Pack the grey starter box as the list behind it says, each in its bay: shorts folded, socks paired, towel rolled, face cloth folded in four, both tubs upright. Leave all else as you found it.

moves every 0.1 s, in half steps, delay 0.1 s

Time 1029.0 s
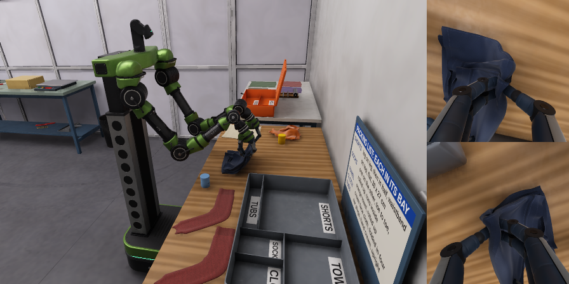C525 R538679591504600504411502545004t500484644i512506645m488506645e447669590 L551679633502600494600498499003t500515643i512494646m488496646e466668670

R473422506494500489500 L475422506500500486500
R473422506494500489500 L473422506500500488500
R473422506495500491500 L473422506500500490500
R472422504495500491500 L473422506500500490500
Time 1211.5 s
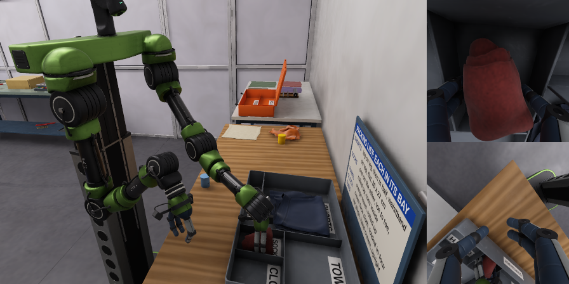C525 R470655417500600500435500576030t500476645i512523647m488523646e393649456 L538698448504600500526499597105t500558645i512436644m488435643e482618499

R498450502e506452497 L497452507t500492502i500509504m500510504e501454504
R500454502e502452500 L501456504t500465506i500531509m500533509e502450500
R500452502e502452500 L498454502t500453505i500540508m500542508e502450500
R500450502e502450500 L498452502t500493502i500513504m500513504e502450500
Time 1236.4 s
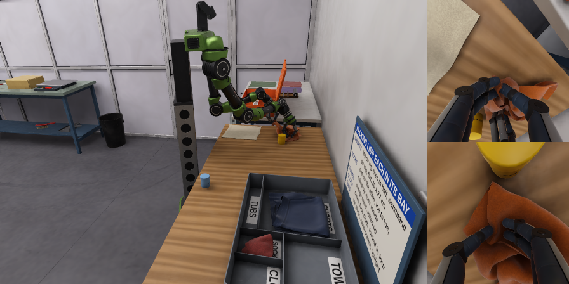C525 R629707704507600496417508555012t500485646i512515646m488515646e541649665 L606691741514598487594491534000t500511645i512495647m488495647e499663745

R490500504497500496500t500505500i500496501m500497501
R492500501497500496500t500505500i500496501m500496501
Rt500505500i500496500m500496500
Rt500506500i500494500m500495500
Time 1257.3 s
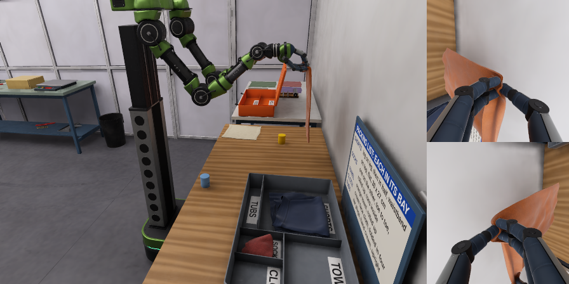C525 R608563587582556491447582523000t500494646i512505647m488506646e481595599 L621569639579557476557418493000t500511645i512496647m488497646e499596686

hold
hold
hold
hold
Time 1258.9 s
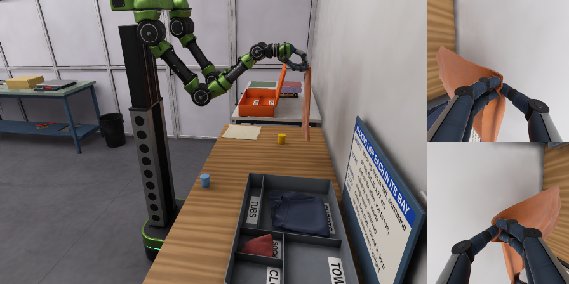C525 R608564587583556491447582523000t500494646i512505647m488506646e481595599 L621570640579557476557418493000t500511645i512496647m488497646e499596686

R498540500e504540499 L498538502e504538499
R498550500e502548500 L498550502e502548500
R498558500e498552498 L498558502e500552500
R498558500e498552498 L498560500e498552500
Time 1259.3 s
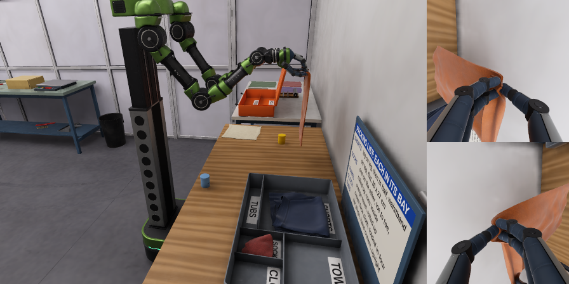C525 R608572587583556491447582523000t500494646i512505647m488506646e481604599 L621578640579557476557418493000t500511645i512496647m488497646e499605687

R496554501e500550498 L496554501e500550500
R496550501e502550500 L496550501e502548500
R496546501e504548499 L496546501e504548499
R496546501e504548499 L498546500e504548499
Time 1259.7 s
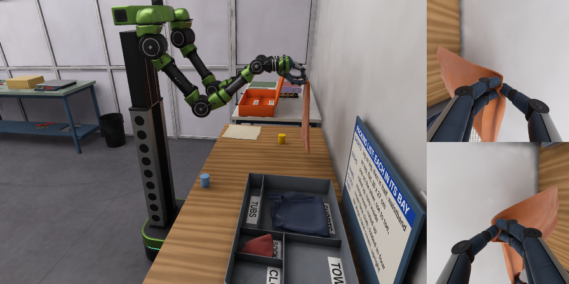C525 R608582587583556491447582523000t500494646i512505647m488506646e480613599 L621588640579557476557418493000t500511645i512496647m488497646e499614687

R498546500e504548499 L498546500e504548499
R498550500e502550500 L498550502e502548500
R498548500e502548500 L496548503e502548500
R496548501e502548500 L496548503e502548500
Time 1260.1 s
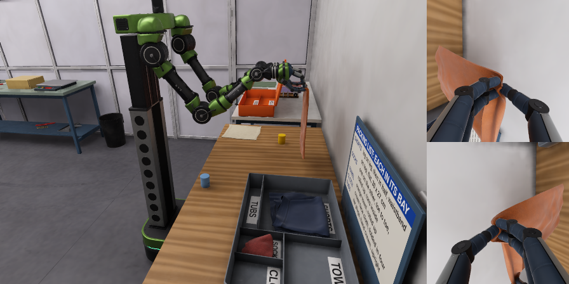C525 R608591587583556491447582523000t500494646i512505647m488506646e480622599 L621597640579557476557418493000t500511645i512496647m488497646e499623687

R496546501e502548500 L496546501e504548499
R496546501e502548500 L498546500e504548499
R498544500e504546499 L498544500e506546497
R498534500e508544499 L498534500e508544497
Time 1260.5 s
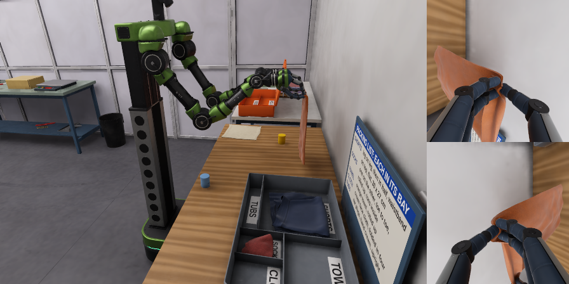C525 R608600587583556491447582523000t500494646i512505647m488506646e480631599 L621606640579557476557418493000t500511645i512496647m488497646e499632687

R498522500e508530499 L498522502e508530497
hold
hold
L496498501
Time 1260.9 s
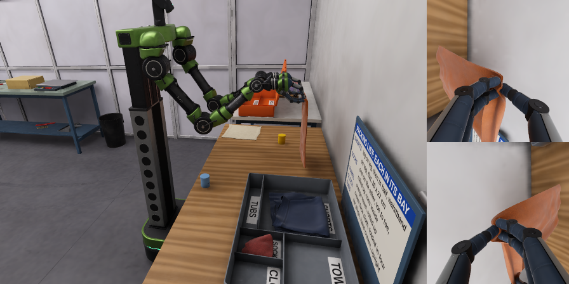C525 R608603587583556491447582523000t500494646i512505647m488506646e481635599 L621609640579557476557418493000t500511645i512496647m488497646e499636686

R496498501
hold
hold
hold
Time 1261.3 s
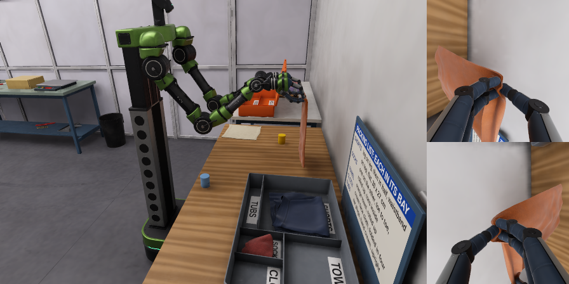C525 R608603587583556491447582523000t500494646i512505647m488506646e481635599 L621609640579557476557418493000t500511645i512496647m488497646e499636686

hold
hold
hold
hold
hold
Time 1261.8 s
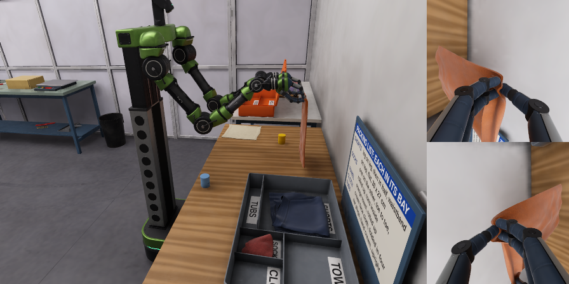C525 R608603587583556491447582523000t500494646i512505647m488506646e481635599 L621609640579557476557418493000t500511645i512496647m488497646e499636686

hold
hold
hold
hold
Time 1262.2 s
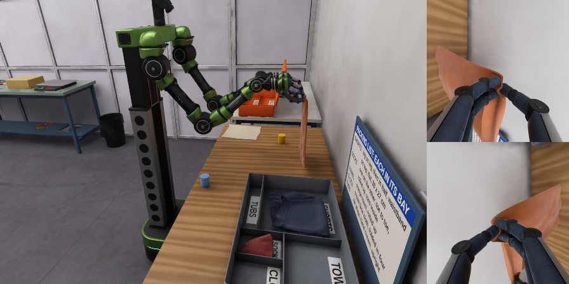C525 R608603587583556491447582523000t500494646i512505647m488506646e481635599 L621609640579557476557418493000t500511645i512496647m488497646e499636686

hold
hold
hold
R490506502 L490506504
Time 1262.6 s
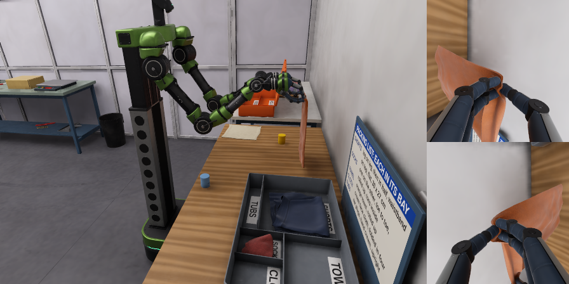C525 R608603587583556491447582523000t500494646i512505647m488506646e481635599 L621609640579557476557418493000t500511645i512496647m488497646e499636686

R482516503 L485516504
R473530506502500502500 L475528506500500502500
R465538508503500504500 L469536507501500504500
R457544509503500506500 L459546510501500506500
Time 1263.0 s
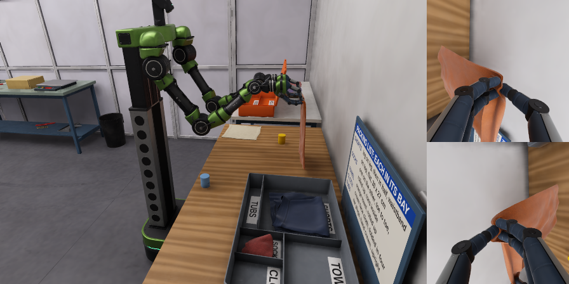C525 R604607588582557491446581523000t500494646i512505647m488506646e477638600 L617613640578558476558419493000t500511645i512496647m488497646e496638688

R449550510501500506500 L455548511501500506500
R445550513503500506500 L449548512501500506500
R441550513503500506500 L447546512501500506500
R441548513503500506500 L446546515501500506500
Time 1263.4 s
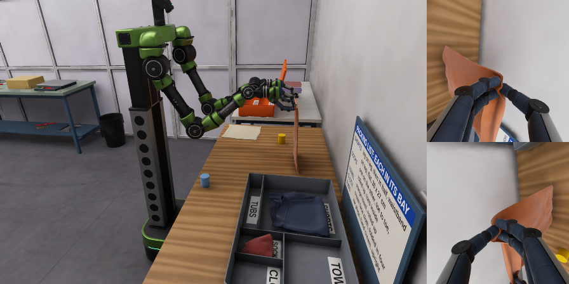C525 R595616590580560492444579524000t500494646i512505647m488506646e467643601 L609622642576561476561421492000t500511645i512496647m488497646e488643691

R441548513501500506500 L446546515501500506500
R443550513501500506500 L445548513501500506500
R443552513503500506500 L447550512501500506500
R445554513503498506500 L449550512
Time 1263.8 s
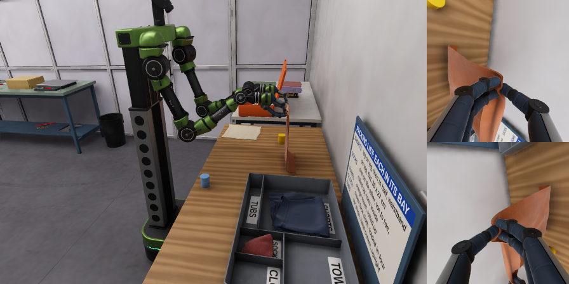C525 R585626592578562493441577525000t500494646i512505647m488506646e456647601 L599631645573564476564423492000t500511645i512496647m488497646e478647695

R445554513 L449550512501500504500
R447554512501498504500 L449552512501500504500
R447554512501498504500 L451552512501500504500
R447554512 L451552512501500504500
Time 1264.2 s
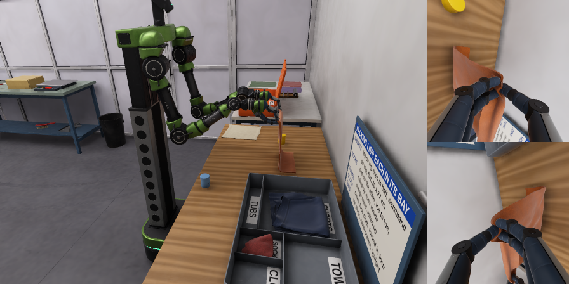C525 R576636594576564495439575525000t500494646i512505647m488506646e444650602 L591640647572566477566425492000t500511645i512496647m488497646e469650700

R447554512503498504500 L451552512501500504500
R447554512503498504500 L451552512501500504500
R447554512503498506500 L452552514503500504500
R447554512 L451552512501500504500
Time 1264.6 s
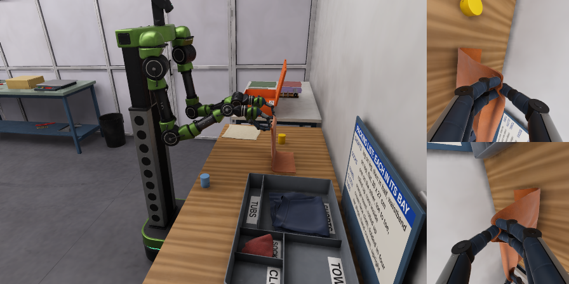C525 R567646597575566497437573526000t500494646i512505647m488506646e433652602 L582650649570567477568427491000t500510645i512496647m488497646e460651704

R447554512501498504500 L451552512501500504500
R447556512501498504500 L451552512501500504500
R447556512501498506500 L451552512501500506500
R447556512 L452554514501500506500
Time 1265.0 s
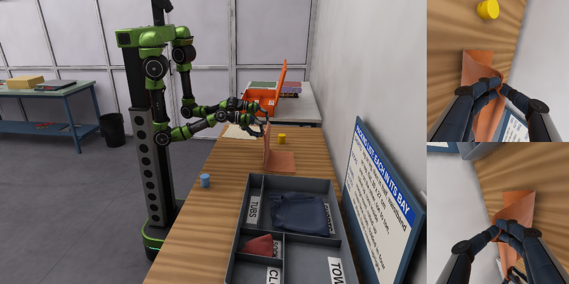C525 R558656599573568498434571525000t500494646i512505647m488506646e422652601 L574659651568569477570429491000t500510645i512496647m488497646e452652709

R447556512503500506500 L450552514501500506500
R447556512503498506500 L449552512501500506500
R447554512503498506500 L449550512
R448554514 L451552512501500504500
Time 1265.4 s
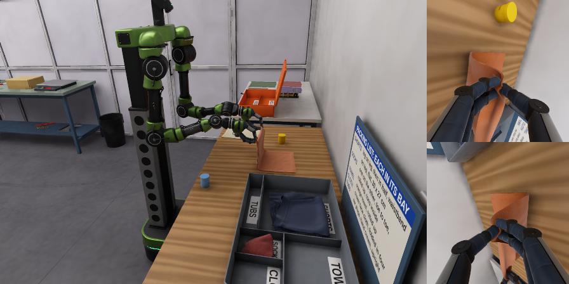C525 R548666601571571500432568526000t500494646i512505647m488506646e411651601 L565669653566572478572431491000t500510645i512496647m488497646e444651714

R450556514501498506500 L452552514501500506500
R449556512501498506500 L452552514501500506500
R449556512503498506500 L452552514501500506500
R447556512503498506500 L449552512501500506500
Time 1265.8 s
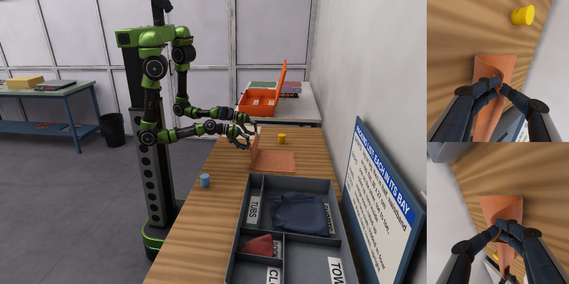C525 R540676603569573501429566526000t500494646i512505647m488506646e403649599 L557679655563574478574434491000t500510645i512496647m488497646e438650719

R447556512 L449552512501500506500
R447554512501500506500 L449552512501500506500
R448554514501498506500 L452552514501500506500
R448556514503498506500 L452550514
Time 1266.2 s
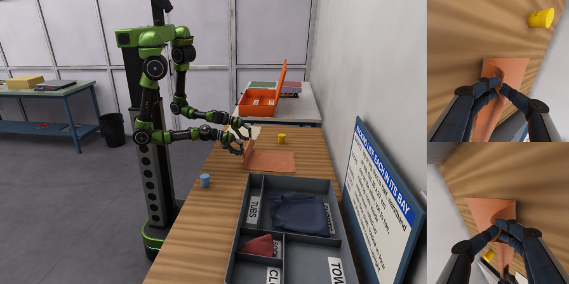C525 R530686606566575502427563526000t500494646i512505647m488506646e396646597 L548688657561577479577436490000t500510645i512496647m488497646e433649724

R447554512503498504500 L450550514501500506500
R445552513503496504500 L448548514501500506500
R443552513501496506500 L445546513501500506500
R441548513501496506500 L443544513501500506500
